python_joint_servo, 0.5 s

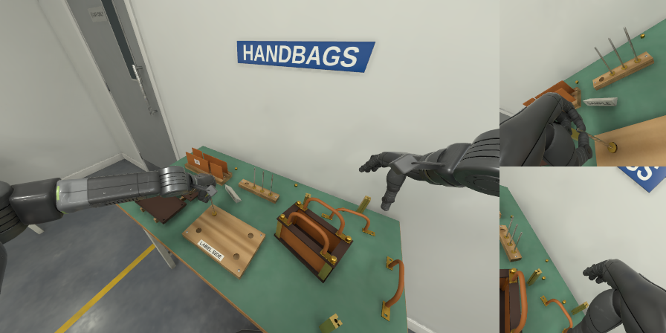R joints 119 80 -98 131 -111 72 -126, 422 -306 1104, 17 0 -98, 98 0 17, 96, tips 15 -12 123, 21 106 124, 4 106 125, -13 107 122, -28 104 102. L joints 91 51 -103 109 47 -50 62, 525 175 925, 10 -3 -99, -96 26 -10, 0, tips 18 -36 106, 19 -53 108, 6 -45 62, -11 -43 56, -22 -41 51. Torso joints 304. Base. Camera 95 3 1409, 79 4 -61, 4 -100 0
right.servo_j([2.069, 1.400, -1.704, 2.286, -1.945, 1.252, -2.192])
right.gripper.move(0.096)
right.move_thumb(0.015, -0.012, 0.123)
right.move_index(0.021, 0.106, 0.124)
right.move_middle(0.004, 0.106, 0.125)
right.move_ring(-0.013, 0.107, 0.122)
right.move_little(-0.028, 0.104, 0.102)
left.servo_j([1.596, 0.888, -1.806, 1.909, 0.823, -0.875, 1.081])
left.gripper.move(0.000)
left.move_thumb(0.018, -0.036, 0.106)
left.move_index(0.019, -0.053, 0.108)
left.move_middle(0.006, -0.045, 0.062)
left.move_ring(-0.011, -0.043, 0.056)
left.move_little(-0.022, -0.041, 0.051)
torso.move(0.304)
base.move(0.000, 0.000, 0.000)

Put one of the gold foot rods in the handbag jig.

left.servo_j([1.587, 0.886, -1.806, 1.908, 0.812, -0.872, 1.087])
left.gripper.move(0.003)
left.move_thumb(0.018, -0.032, 0.106)
left.move_index(0.018, -0.056, 0.108)
left.move_ring(-0.010, -0.043, 0.056)
